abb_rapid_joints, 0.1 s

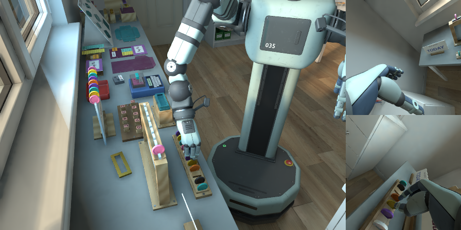R joints 123 -1 -15 98 -37 8 -33, 561 -175 803, 5 3 -100, 81 58 5, 2, tips 12 29 104, 13 50 105, 5 37 63, -9 34 56. L joints 152 20 46 98 52 -18 -15, 545 137 1072, 0 0 -100, -100 0 0, 81, tips 13 10 103, 18 -89 104, 3 -89 105, -11 -90 102. Torso joints 646. Base. Camera 1090 1 1395, -72 -33 -62, -39 92 -3
T_ROB_R: MoveAbsJ [123.4,-1.0,-15.1,98.3,-37.3,8.4,-33.2], vmax, fine, tool0;
T_ROB_R: g_MoveTo 2.1;
T_ROB_R: Set_thumb [12.2,28.6,104.4];
T_ROB_R: Set_index [13.3,49.9,105.4];
T_ROB_R: Set_middle [5.4,36.7,62.6];
T_ROB_R: Set_ring [-8.6,34.0,55.7];
T_ROB_L: MoveAbsJ [151.8,20.0,45.5,97.9,52.1,-18.4,-15.1], vmax, fine, tool0;
T_ROB_L: g_MoveTo 80.6;
T_ROB_L: Set_thumb [12.6,10.3,103.3];
T_ROB_L: Set_index [17.7,-89.0,104.3];
T_ROB_L: Set_middle [3.4,-89.5,105.3];
T_ROB_L: Set_ring [-10.6,-90.1,102.1];
Set_torso [645.8];
Set_base [0.0,0.0,0.0];

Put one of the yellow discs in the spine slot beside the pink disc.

T_ROB_R: MoveAbsJ [121.8,-0.5,-15.1,97.2,-37.3,8.8,-33.6], vmax, fine, tool0;
T_ROB_R: g_MoveTo 2.0;
T_ROB_R: Set_thumb [12.3,28.5,104.4];
T_ROB_R: Set_index [13.3,49.8,105.4];
T_ROB_R: Set_middle [4.5,36.7,62.5];
T_ROB_R: Set_ring [-8.6,33.2,55.5];
